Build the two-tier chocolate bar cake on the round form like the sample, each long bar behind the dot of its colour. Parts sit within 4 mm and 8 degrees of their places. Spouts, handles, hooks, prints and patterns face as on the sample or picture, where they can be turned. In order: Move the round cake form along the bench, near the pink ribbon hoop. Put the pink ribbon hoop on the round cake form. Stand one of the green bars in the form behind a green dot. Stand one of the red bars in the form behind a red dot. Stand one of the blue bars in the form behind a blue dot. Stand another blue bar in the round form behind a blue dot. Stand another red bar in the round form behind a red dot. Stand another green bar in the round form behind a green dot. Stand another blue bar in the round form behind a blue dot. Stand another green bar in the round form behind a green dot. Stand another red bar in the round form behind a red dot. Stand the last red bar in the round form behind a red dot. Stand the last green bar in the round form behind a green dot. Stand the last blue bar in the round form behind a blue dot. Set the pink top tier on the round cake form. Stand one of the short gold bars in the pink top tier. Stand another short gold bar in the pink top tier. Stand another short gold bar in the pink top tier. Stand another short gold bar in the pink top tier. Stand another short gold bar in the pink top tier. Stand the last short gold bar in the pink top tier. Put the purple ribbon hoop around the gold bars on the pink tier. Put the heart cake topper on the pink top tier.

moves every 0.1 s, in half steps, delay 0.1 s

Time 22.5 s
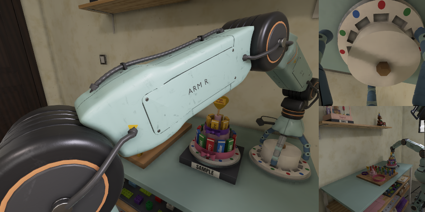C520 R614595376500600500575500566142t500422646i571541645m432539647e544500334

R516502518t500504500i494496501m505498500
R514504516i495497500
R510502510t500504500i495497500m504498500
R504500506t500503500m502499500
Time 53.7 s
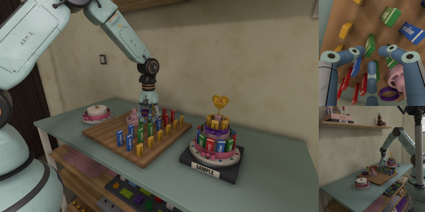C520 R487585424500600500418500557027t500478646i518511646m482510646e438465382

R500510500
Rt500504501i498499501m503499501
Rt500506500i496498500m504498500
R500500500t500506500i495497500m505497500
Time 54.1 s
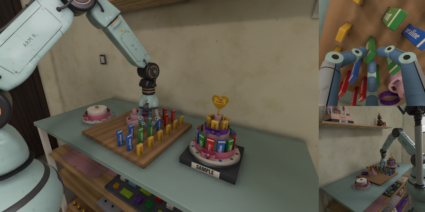C520 R487587424500600500417500557019t500482647i515509647m485509647e438465382

Rt500502499i499499499m501499499
Rt500509495i490493494m510493494
Rt500517490i480487486m519488486
R500496500t500523486i475484481m524485482
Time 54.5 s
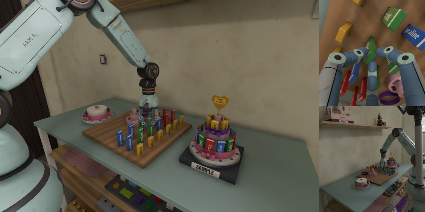C520 R487587424500600500417500557015t500484647i513509647m488508646e438465382

R496478502i483485486m517485486
R490452508500502500500t500520489i489486491m512487491
R476412523500504500500t500515492i494488494m507489494
R459386537500506500500m506488494
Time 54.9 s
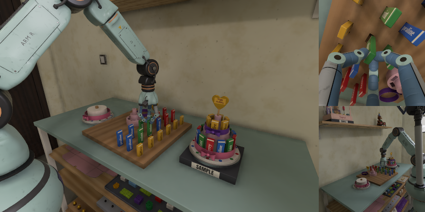C520 R486582424500600500418500557007t500485646i506508643m494507643e436463381

R437404553500510500500t500518490i493487493m507487493
R420444570498512500500t500520488i491486491m510486491
R406476584498514500500t500523487i489484489m512484489
R394494592500516500500t500524486i488483489
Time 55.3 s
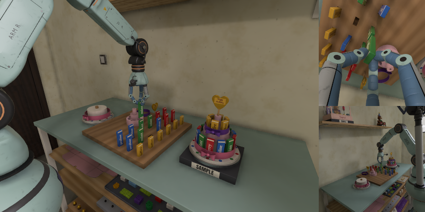C520 R473563435501600499422501563007t500485646i507507643m494507643e424456379

R392502592500516500500t500520489i490485491m510484491
R392502594500516500500t500523487i488483489m511483489
R394502594500516502500i489483489
R392502594500516502500
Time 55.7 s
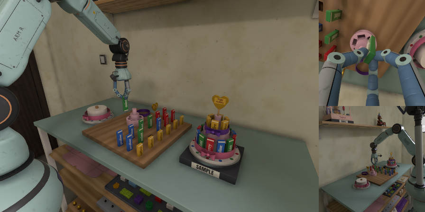C520 R449562456502600499430502572006t500484647i506507644m494506644e416457387

R392502594500516500500t500523486
R392500594500518500500
R392500594500518500500i490483490m510483490
R392502594502516500500
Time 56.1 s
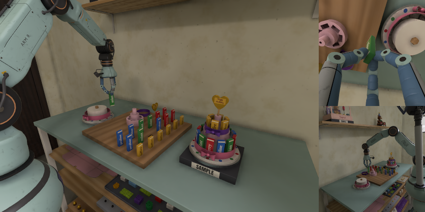C520 R425562476502600497440503580006t500484647i506506644m494506644e407464400

R396502590502516500500t500524486i491483490m509482490
R402502586500514502500
R416506576500512502500
R433510559502510500500i492483490m508482490
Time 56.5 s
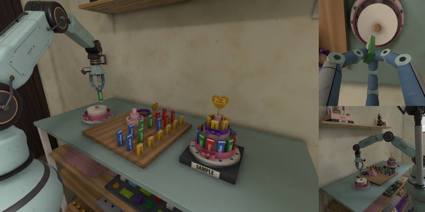C520 R402562496501600497450504587006t500484647i507506644m494506644e397478414

R457514539502508500500
R476514521t500522487i496484493m504483493
R490510510t500519490i499487496m501487496
hold
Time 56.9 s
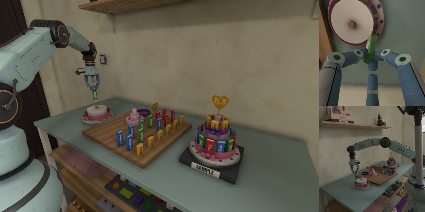C520 R391565505501600497455503589006t500484647i507506644m494506644e392489421

R500500500m501487496
Rt500521489
hold
hold
R500506500
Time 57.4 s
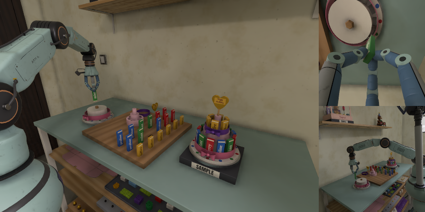C520 R390565506501600497455503589007t500484647i507506644m494506644e392489421

R500516502
R498542502500500498500
R498566502
R498576502
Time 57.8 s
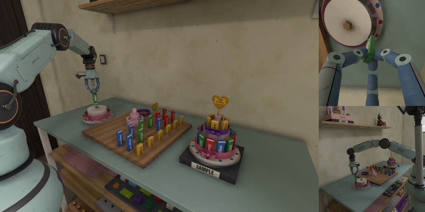C520 R390571506502600497455503589007t500484647i507506644m494506644e392491422

R500570500
R500552500
R500534500
R500524500
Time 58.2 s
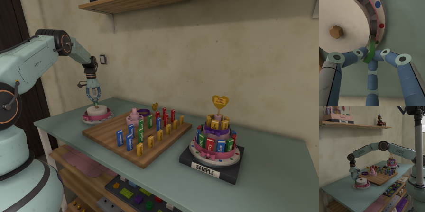C520 R390586506502600497455503589007t500484647i507506644m494506644e391497425

R500514500
R500506500
Rt500522488i498487495m502486495
Rt500523486i496485494m504485493
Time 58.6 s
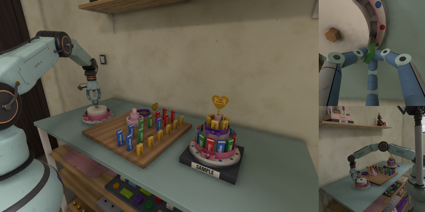C520 R390587506502600497455503589007t500484647i507506644m494506644e391498425

Rt500525485i493484492m507483492
Rt500520489i492491494m508490494
Rt500507497i498496498m502495498
Rt500499500i501500500m499500500
Rt500496500i503501500m497501500
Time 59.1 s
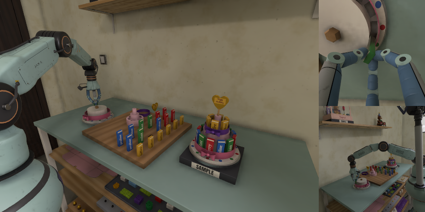C520 R390587506502600497455503589007t500484647i507506644m494506644e392498425

Rt500495500i505502500m495502500
Rt500494499i510504501m488505501
Rt500496500i510504502m489504502
Rt500499500i507503502m492503502
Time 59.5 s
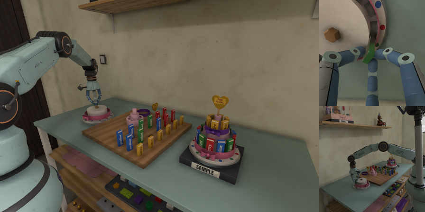C520 R390588506502600497455503589022t500477647i514509644m486509644e392498425

R500496500t500499500i505502502m495502502
R504480500
R510460498i503501501m497501501
R526436491500498500500
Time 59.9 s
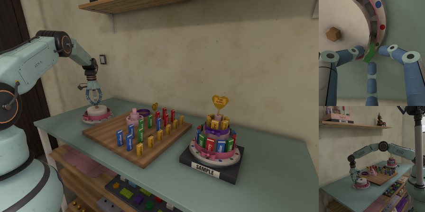C520 R390586506502600497455503589031t500475647i520512646m480512647e392497425

R544424485500496500500
R569442476500492500500
R593474468500490500500
R613492463500488500500
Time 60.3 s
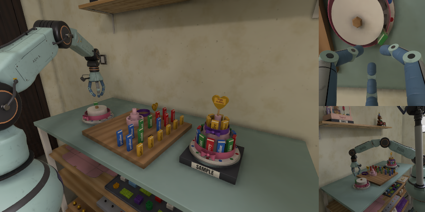C520 R400572503502600498452503588034t500475647i522512647m478512647e396488420

R627498459502486498500
R629500457502486498500
R633500455502486500500
R635500457502486500500
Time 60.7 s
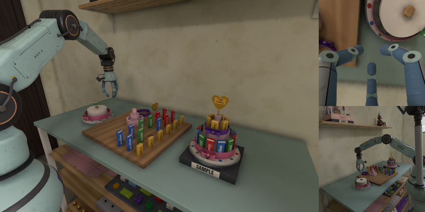C520 R427571495503600500444502583034t500475647i522512647m478512647e409481414

R633500459502486498500
R631500457502486498500
R631500457502486498500
R633500457502486498500
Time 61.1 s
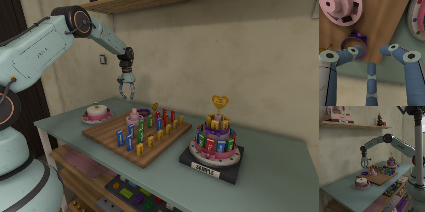C520 R460571484503600502434500575034t500475647i522512647m478512647e426481408

R635500457502486498500
R631500457502486498500
R631502457502486498500
R627502459502488498500
